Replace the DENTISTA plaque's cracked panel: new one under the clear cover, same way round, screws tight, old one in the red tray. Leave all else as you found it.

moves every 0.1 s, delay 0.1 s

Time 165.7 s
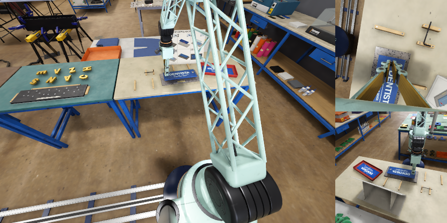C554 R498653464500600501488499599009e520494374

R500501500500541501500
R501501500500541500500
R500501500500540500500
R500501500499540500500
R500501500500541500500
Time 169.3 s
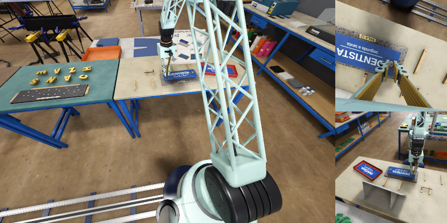C554 R498653464500600500412500453015e521494374

R500500501500459500500
R500500500500460500500
R500500500500460500500
R500500500500459500500
R500500500500459500500
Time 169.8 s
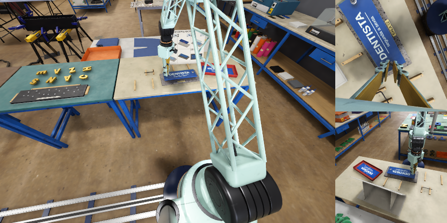C554 R498652464500600500469500405015e521494374

R500500500501460500500
R500500499501460500500
R500500499500460500500
R500500500500459500500
R500500501500459500500
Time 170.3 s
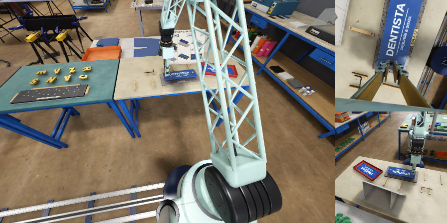C554 R498652464500600500542500409015e521494374

R500500500500460500500
R500500500500460500500
R500500500500459500500
R500500500500459500500
R500501500500459500500
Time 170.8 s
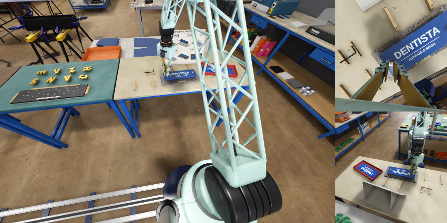C554 R498652464500600500593500463015e521494374

R500502500501462500500
R500502500501476500500
R500504500
R500507501
R500509500
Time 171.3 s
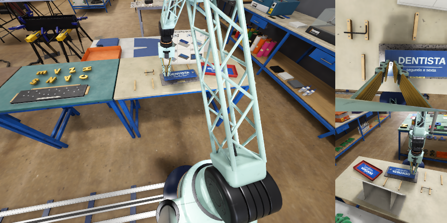C554 R498653464500600501600500507015e521494374

R500511500
R500513500
hold
hold
R500513501499502500492
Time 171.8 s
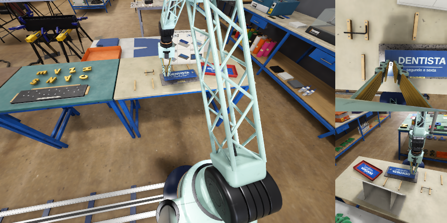C554 R498653464500600501600500507015e521494375

R500513501499506500492
R500513500500520500492
R500513500500534500500
R500513500500542500495
R500513500499543500495
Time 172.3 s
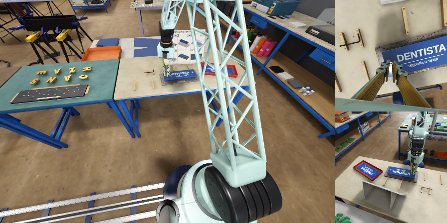C554 R498653464500600501594501465009e521495375

R500513500499543500500
R500513500499543500500
R500513500500543500500
R500513500500543500500
R500513500500543500500
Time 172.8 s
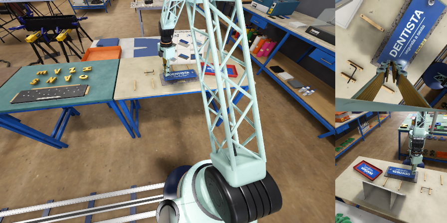C554 R498653464500600500543500410008e520495375

R500512500500543500500
R500512500500543500500
R500512500499543501500
R500512500499543501500
R500512500500544500500
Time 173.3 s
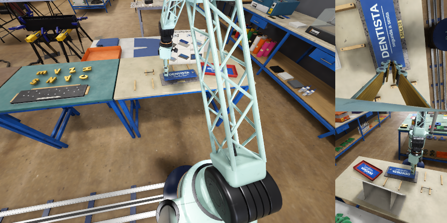C554 R498653464499600500468500405008e521495375

R500512500500543499500
R500513500500543500500
R500512500499544501500
R500512500499544501500
R500513500499544500500
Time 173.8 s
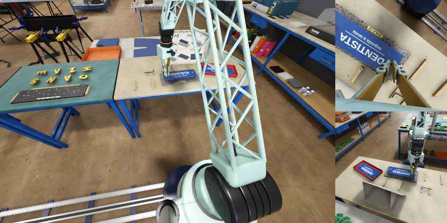C554 R498653464500600500411500454009e521495375

R500513500500544500500
R500513500500544500500
R500513500500544500500
R500513499499544500500
R500513499500544501500
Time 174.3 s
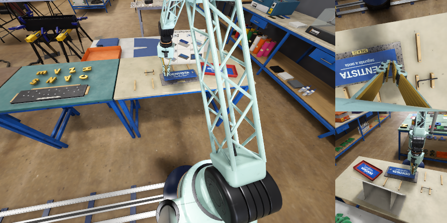C554 R498653465500600501405500530009e520495375

R500513499500544501500
R500513499499544500500
R499513499499544500500
R499513498499544500500
R498513498500543501500
